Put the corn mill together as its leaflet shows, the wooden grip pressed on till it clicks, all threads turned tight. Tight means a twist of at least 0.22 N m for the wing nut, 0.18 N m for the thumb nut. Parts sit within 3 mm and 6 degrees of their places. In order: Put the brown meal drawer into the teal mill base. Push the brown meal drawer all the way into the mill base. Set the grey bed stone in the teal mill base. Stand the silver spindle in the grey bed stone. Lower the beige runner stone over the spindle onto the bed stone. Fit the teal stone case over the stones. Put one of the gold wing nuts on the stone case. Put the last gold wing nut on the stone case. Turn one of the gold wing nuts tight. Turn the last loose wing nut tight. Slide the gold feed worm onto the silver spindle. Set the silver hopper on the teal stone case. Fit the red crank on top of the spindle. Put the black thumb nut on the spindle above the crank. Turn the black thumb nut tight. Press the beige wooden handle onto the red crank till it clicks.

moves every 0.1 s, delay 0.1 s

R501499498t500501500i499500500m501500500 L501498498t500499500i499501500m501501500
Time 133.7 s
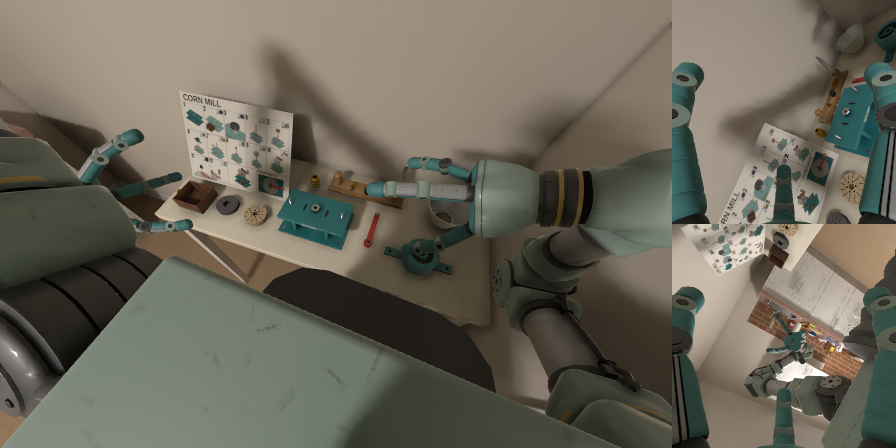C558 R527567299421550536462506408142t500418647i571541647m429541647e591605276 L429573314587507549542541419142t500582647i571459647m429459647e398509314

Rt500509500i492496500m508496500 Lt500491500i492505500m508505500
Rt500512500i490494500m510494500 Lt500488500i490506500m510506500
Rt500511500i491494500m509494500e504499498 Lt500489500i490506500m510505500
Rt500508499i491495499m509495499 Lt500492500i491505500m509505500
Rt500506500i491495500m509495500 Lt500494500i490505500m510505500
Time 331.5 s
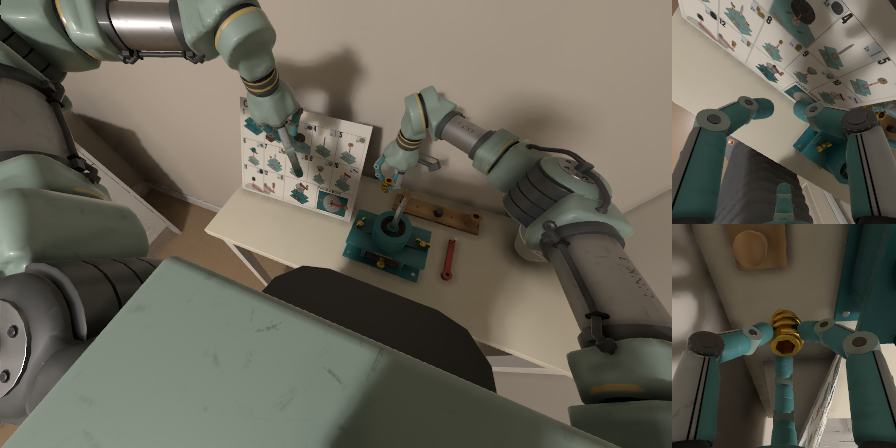C558 R543626365491599508419497441027t500480646i519511646m481511646e583563298 L474586361506595531566472570078t500519646i517490647m410448634e402527325

R502435454499468500500e532461489
R499439448499468500500e529463487
R497442444499468501500e528465485
R495445441499468501500e524467485
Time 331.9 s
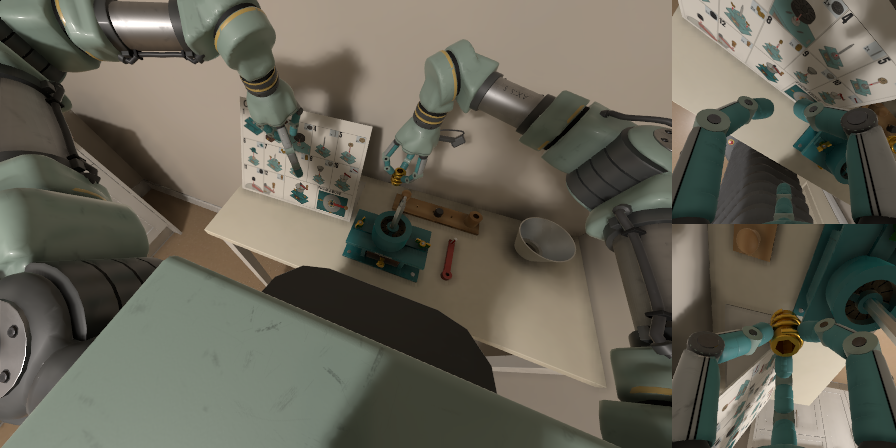C558 R544602350489599503449497414027t500480646i519511646m481511646e598546293 L474586361506595531566472570078t500519646i517490647m410448634e401527325

R494446439499468502500
R494456444499471502500
R495471453499476502500
R497485467499483501500
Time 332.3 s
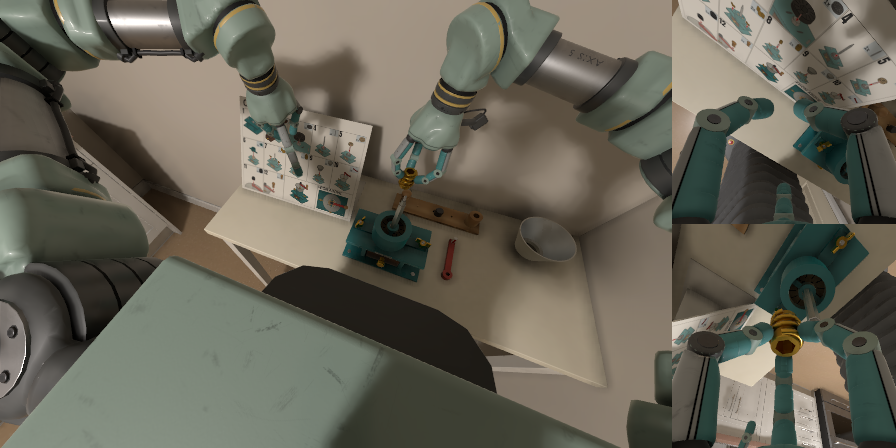C558 R542586332487599499481496402027t500480646i519511646m481511646e605537288 L474585361506595531566472570078t500519646i517490647m410448634e401527326

hold
hold
hold
hold
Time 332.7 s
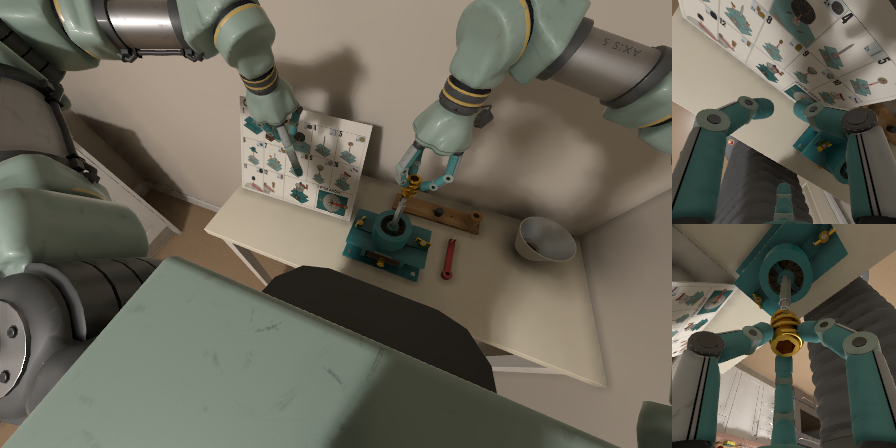C558 R541584326487599496492495400027t500480646i519511646m481511646e606536287 L474585362506595531566472570078t500519646i517490647m410448634e402527326

hold
R500502498501501499500
R500506499
R499510499501502497500
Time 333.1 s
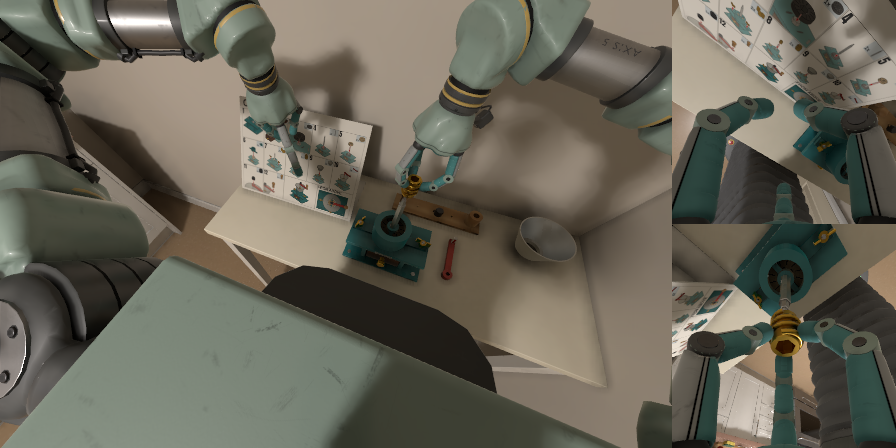C558 R541585326488599497492496400027t500480646i519511646m481511646e606536287 L474585362506595531566472570078t500519646i517490647m410448634e402527326

R499513499
R499515499
R500516499501501498500
R500513499
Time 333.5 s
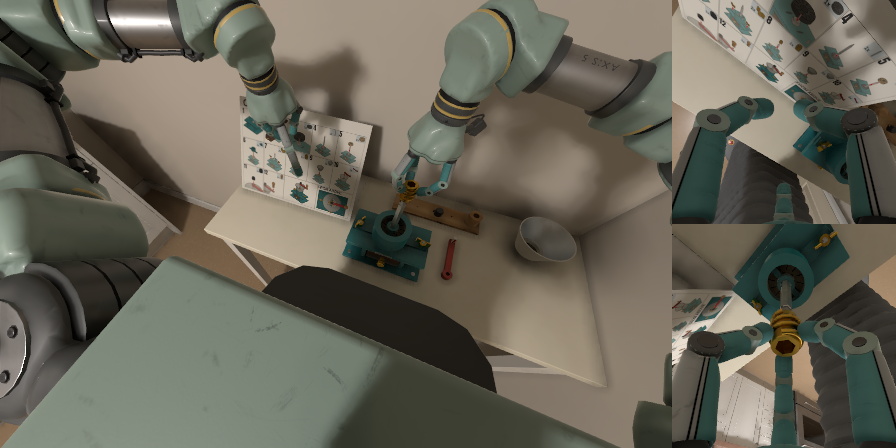C558 R541589326490599497490496401027t500480646i519511646m481511646e605538288 L474585362506595531566472570078t500519646i517490647m410448634e402527326

R501510498
R501506498500500500500
hold
hold
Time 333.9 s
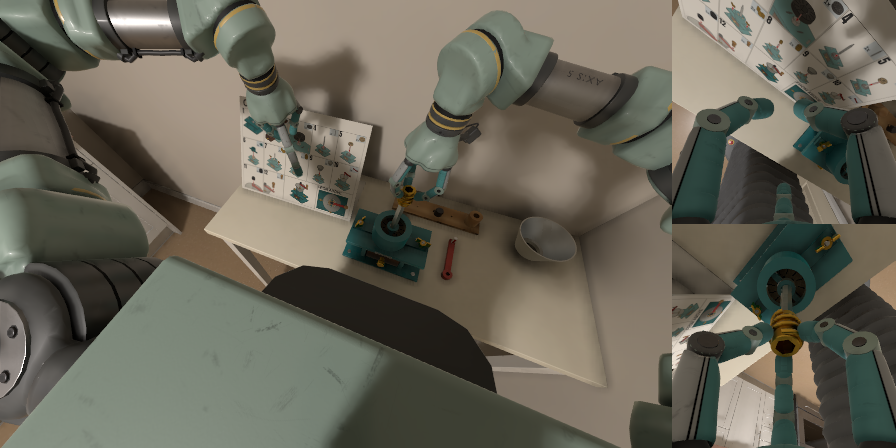C558 R541593326491600498490497401027t500480646i519511646m481511646e605540288 L474585361506595531566472570078t500519646i517490647m410448634e402527326

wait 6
R501499498
R502501499499500501500
R502503499
R501504499
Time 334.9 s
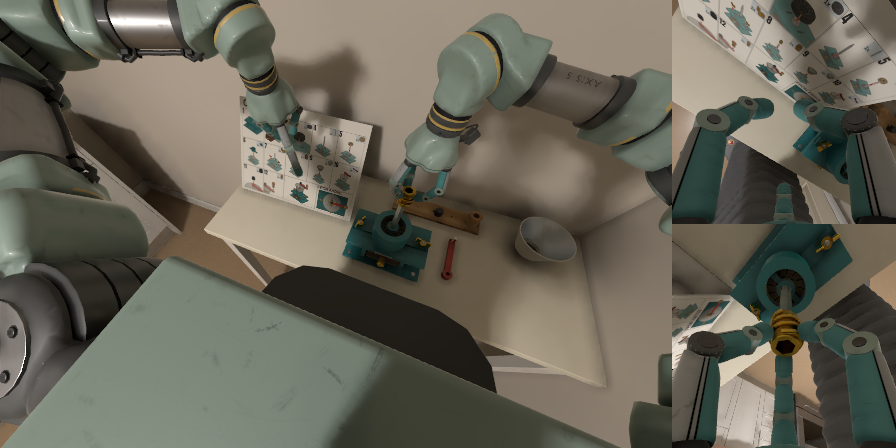C558 R541593326490599497490496401027t500480646i519511646m481511646e605541288 L474585362506595531566472570078t500519646i517490647m410448634e402527326

R501504498
R501504498
R501498498
R500498499
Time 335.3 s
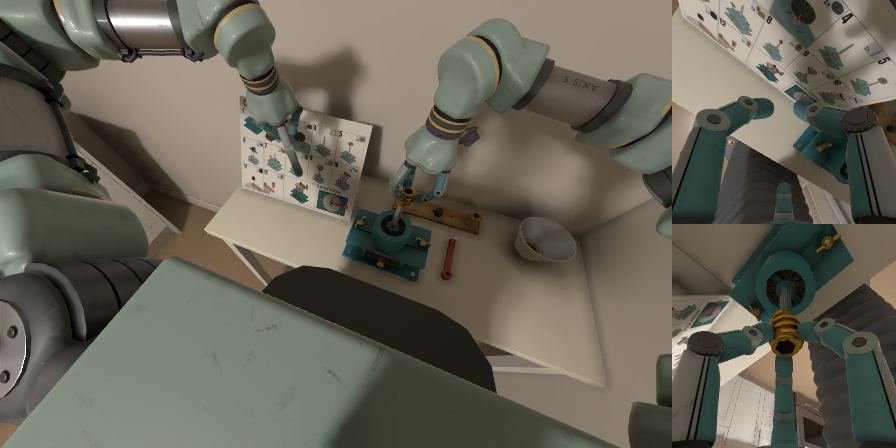C558 R541594326490599497490496401027t500480646i519511646m481511646e605542288 L474585362506595532566472570078t500519646i517490647m410448634e402527326

hold
hold
hold
hold
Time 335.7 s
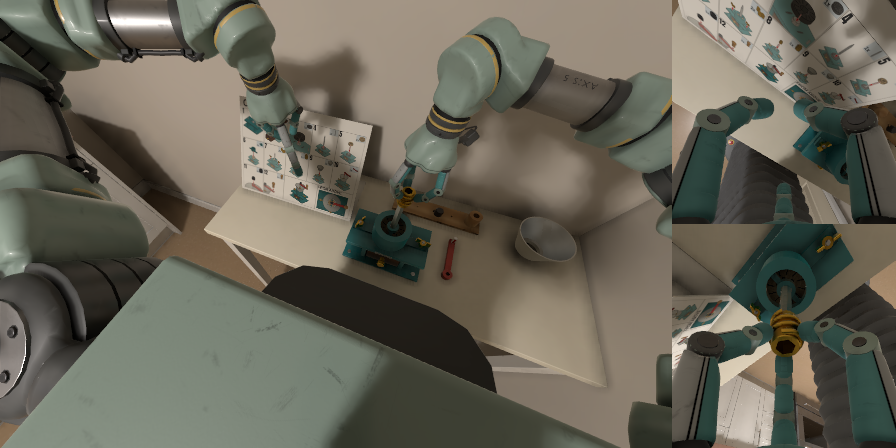C558 R541594326490599497490496401027t500480646i519511646m481511646e605542288 L474585362506595531566472570078t500519646i517490647m410448634e402527326

hold
R501497498
R501496498
R501495498m525486485
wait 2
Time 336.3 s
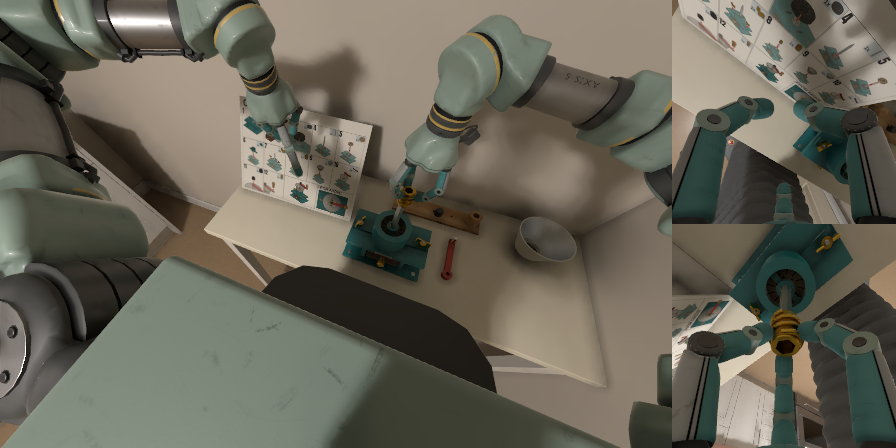C558 R541593326490599497490496401027t500480646i519511646m481511646e605541288 L474585362506595531566472570078t500519646i517490647m410448634e402527326

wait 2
R500499498
R500501498
R500503498
R500504498
